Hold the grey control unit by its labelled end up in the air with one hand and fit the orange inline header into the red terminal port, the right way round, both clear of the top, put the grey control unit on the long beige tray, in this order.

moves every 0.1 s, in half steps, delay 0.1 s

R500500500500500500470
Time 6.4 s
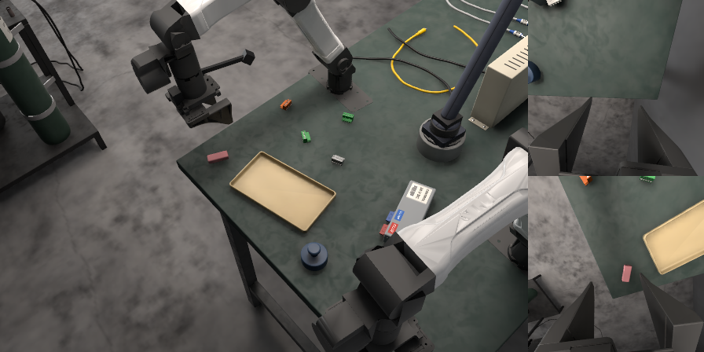C553 R459691439502600501551499414075 L535692312501600501551500414075

R505502504502492499500 L503500510500498500500
R512502509502482496500 L508502527498494501500
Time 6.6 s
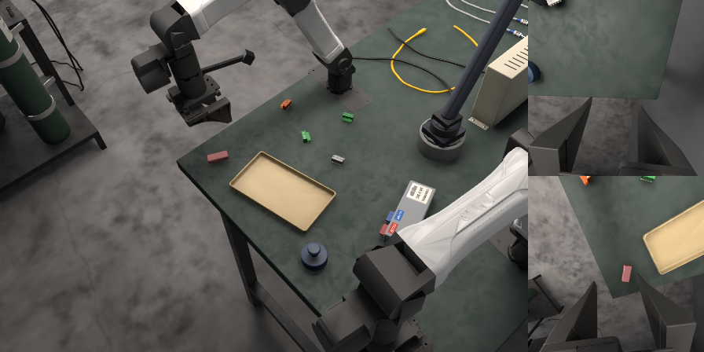C553 R459691439502600501551500414054 L535692312501600501551500414075

R525506519504464495500 L519504551496488505500
R535508526505448494500 L525506576495482506500
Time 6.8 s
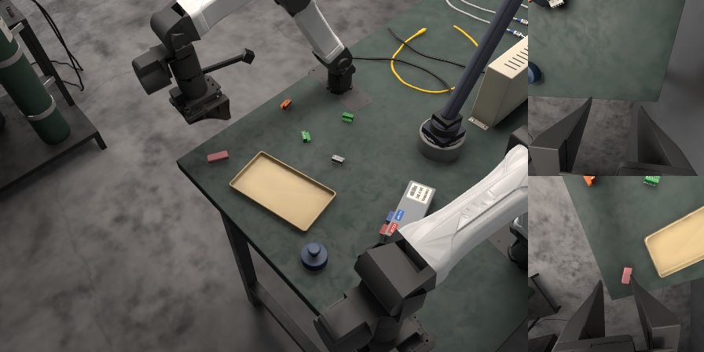C553 R460692440504600502556499417045 L536693314501600501553500415075

R544512532508436494500 L531506590494480509500
R545514533510430493500 L533506596493478508500
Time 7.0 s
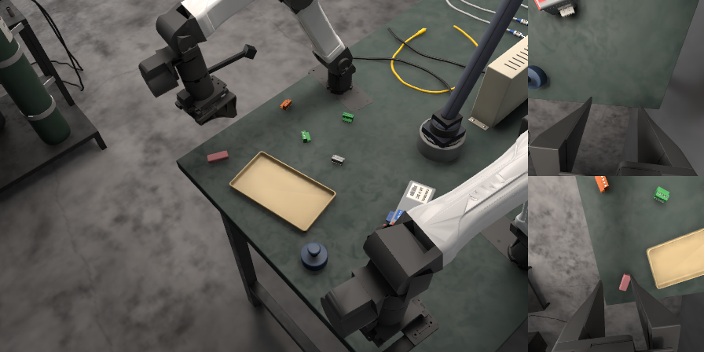C553 R463692442505600504569499428045 L538693321499600499557500418075

R545514536511428494500 L535508596493476508500
R545514536511428494500 L538508597493476508500
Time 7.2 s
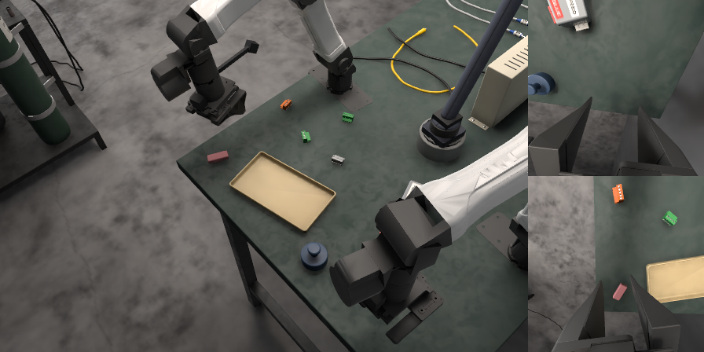C553 R467694445506599508583499444045 L540694329496600497563500422075

R545514536512428496500 L538508597493476508500
R545514536513428498500 L537510595492476506500
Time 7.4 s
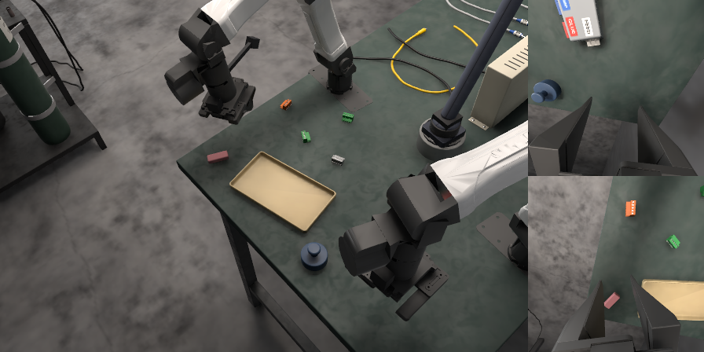C553 R471695448506599513593499462045 L544694338494600495568501427075

R545514536512430499500 L535510596492476506500
R543514537513430500500 L535510596490478507500
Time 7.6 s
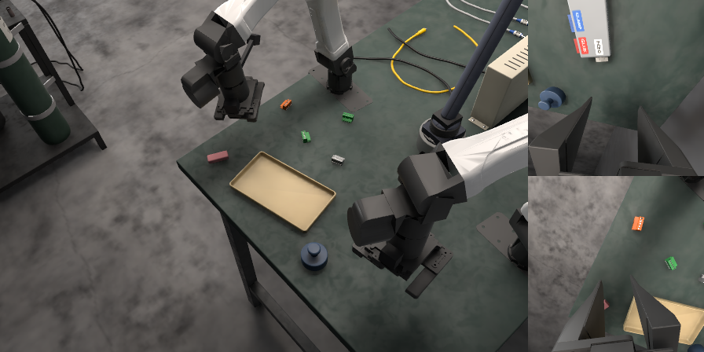C553 R475696451504598518599500483045 L546695346493599493573500432075

R543514537513428500500 L537508598490478507500
R543514537512428503500 L539508598490476507500
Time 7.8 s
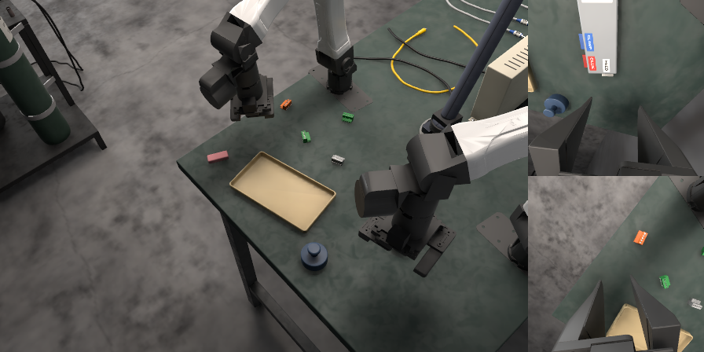C553 R479697454500598522600500503045 L549696355491599490577500437075

R545514536512428503500 L541508597492476506500
R545514536512430506500 L541508594491476504500
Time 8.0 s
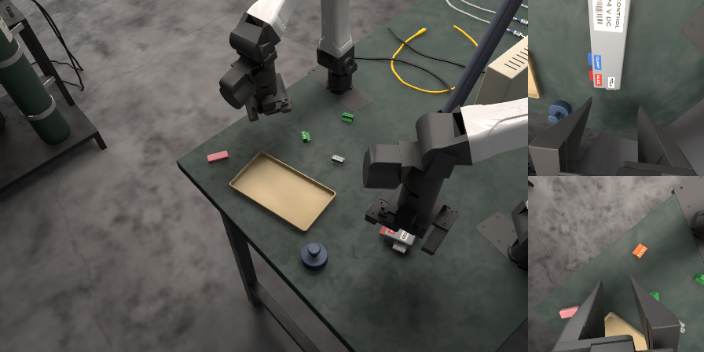C553 R482698456496597524598499520045 L551696361490599487581500441075

R544514534512428506500 L539508591491478504500
R542516536512430509500 L538510589491478504500
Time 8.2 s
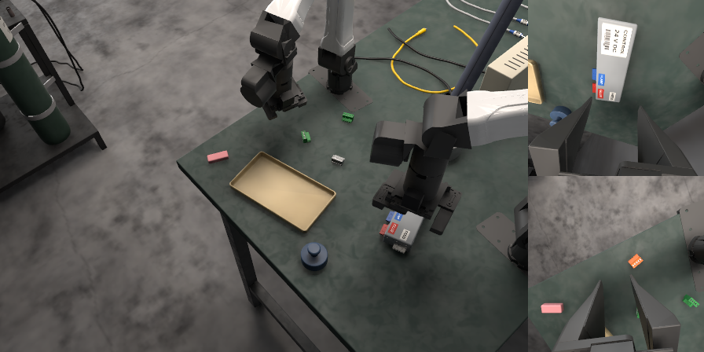C553 R487700460487596526590500545045 L556697372490598484586500448075

R540516533510432510500 L536514583491478504500
R535520529509438508500 L533522573491480502500
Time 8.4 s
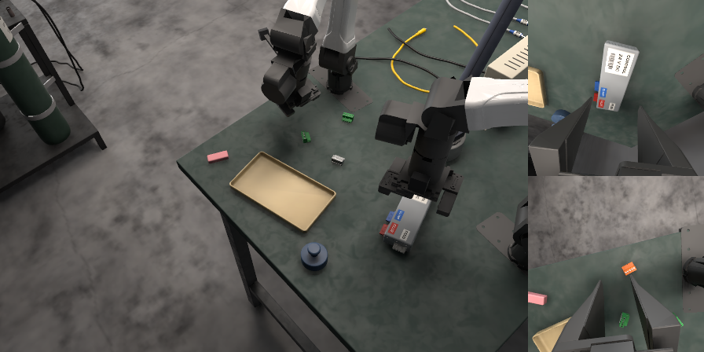C553 R491701463480595526578500562045 L558698380489598481589501454075

R526526521506452508500 L524528552493486500500
R515536513504470505500 L513530530
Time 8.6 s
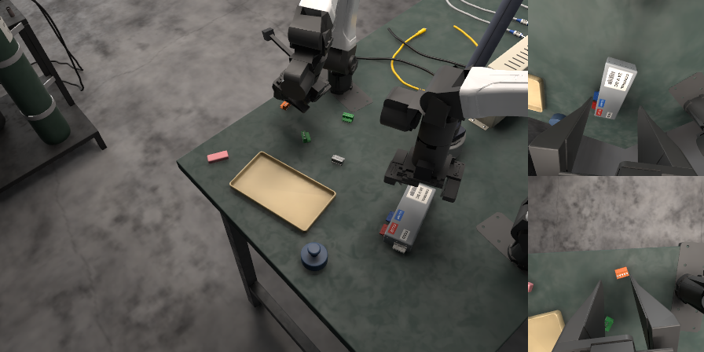C553 R494702465473593524566500575045 L561700386490597478591501459075

R508534507 L506526511
L503518500
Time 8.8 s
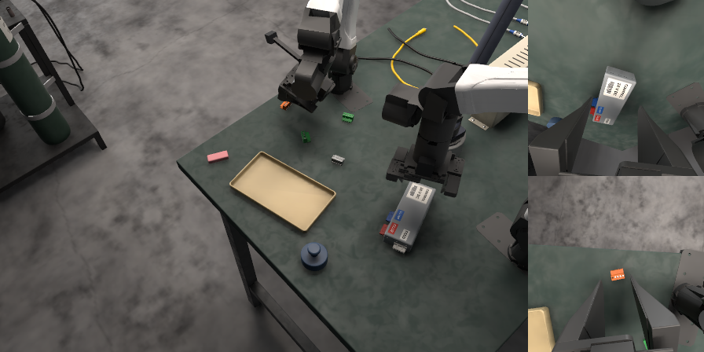C553 R496706467471593522560500580045 L562702388490597477592500461075

L503510500
R497502500
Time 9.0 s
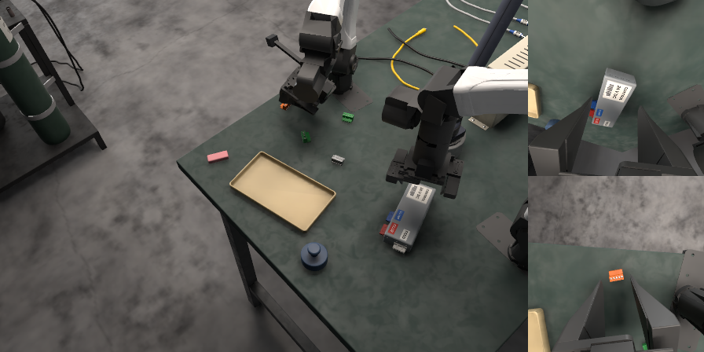C553 R496707467470593522560500580045 L562703388490597477592500461075

hold
hold
hold
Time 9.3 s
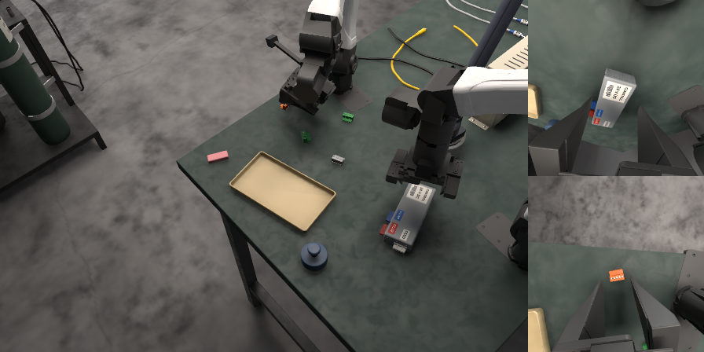C553 R496707467470593522559500580045 L562703388490597477592500461075

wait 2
R498506501501500504500 L498514501498498501500
R500512500498502507500 L497524502500496503500
R500522500498502507500 L497540502
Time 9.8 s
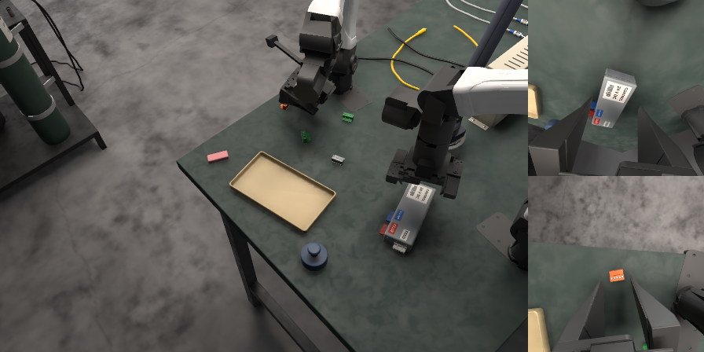C553 R496708467470593522559500581045 L562704389490597477592500461075

R498530501 L497548502500498503500
R498532501 L498552501
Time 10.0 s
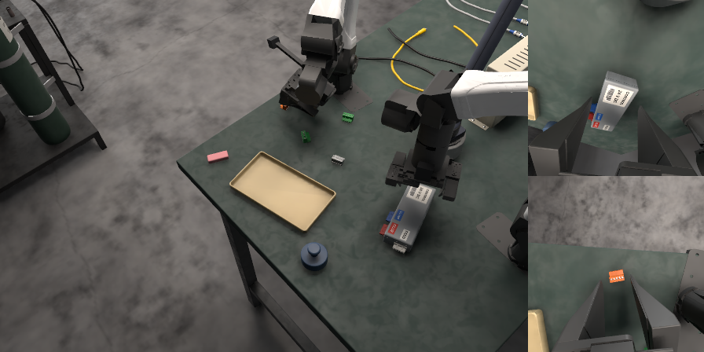C553 R496709467468592521560502580045 L562706389490597477593501462075

R498530501501500502500 L502548499
R498524501 L502540499
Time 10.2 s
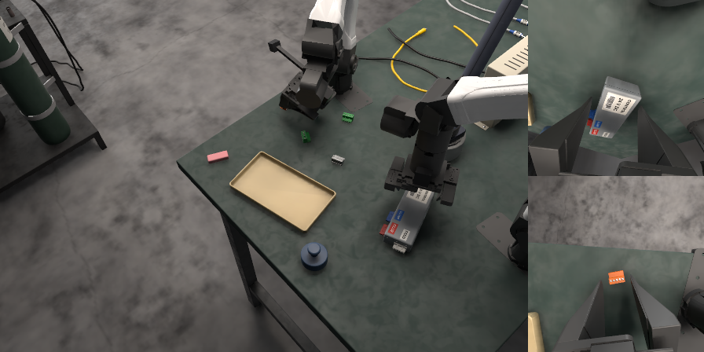C553 R496712467468592521560503580045 L561711389489597477593502463075

R500520503 L502530499
R500512503 L500520497
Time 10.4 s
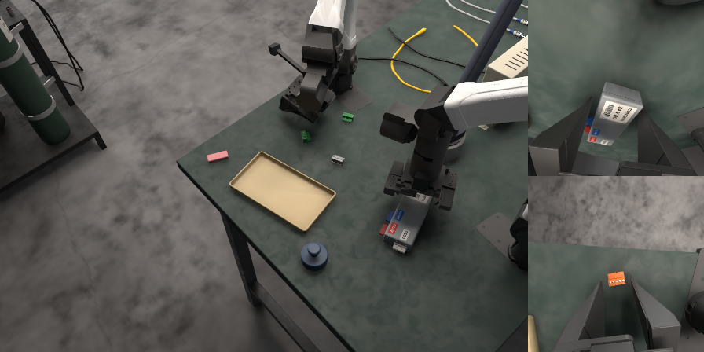C553 R496714467467592521560503580045 L562714389489597477593502463075

hold
R498502501
